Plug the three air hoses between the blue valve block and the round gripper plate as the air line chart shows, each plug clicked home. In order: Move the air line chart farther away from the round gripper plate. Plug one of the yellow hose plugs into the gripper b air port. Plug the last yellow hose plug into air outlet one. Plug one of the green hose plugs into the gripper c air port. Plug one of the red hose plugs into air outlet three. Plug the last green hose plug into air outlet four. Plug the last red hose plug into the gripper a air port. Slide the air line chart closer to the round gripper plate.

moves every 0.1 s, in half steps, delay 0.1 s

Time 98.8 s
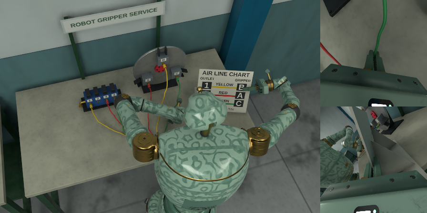C559 R631880510402519494504550586003e672840449 L526906480481588545587536467005e468839459

L519440507489482496500
L518438509486480497500
L519438512487480495500
L522432515486478492500
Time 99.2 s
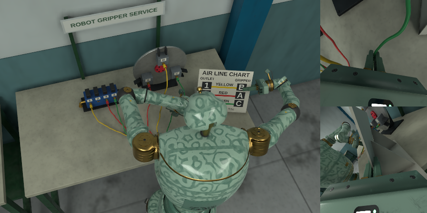C559 R631880510402519494504550586003e672840449 L531893482479592533592530476005e472828463

L523426518483474489500
L524424520483474487500
L524426522483474487500
L522426528483472487500
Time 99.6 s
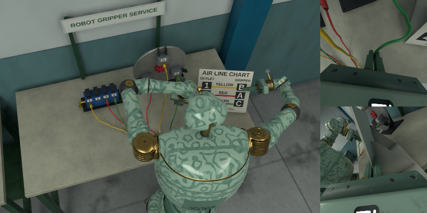C559 R631880510402519494504550586003e672840449 L536877486482597518598520492005e475816465

L520428531483474487500
L516434532486478486500e511470500
L511440532488480487500e509476499
L507446533489482489500e511478500
